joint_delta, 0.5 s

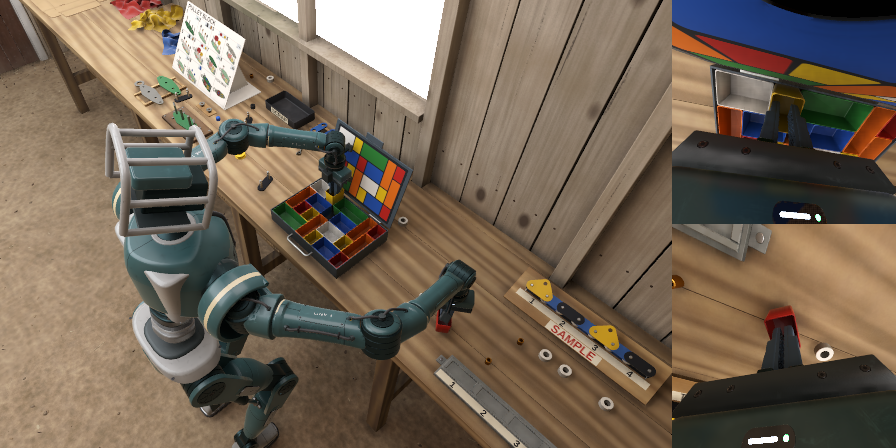R joints 101 58 -117 66 -77 76 -33, 518 -480 51, 0 0 -100, -61 79 0, 3. L joints 94 9 -103 54 -79 82 -136, 589 66 82, 0 0 -100, 1 -100 0, 13. Torso joints 380. Base. Camera -172 -774 1274, 43 47 -77, 74 -67 1

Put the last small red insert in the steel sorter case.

R484497500495500486498513 L499499500499500500499503 B500500500
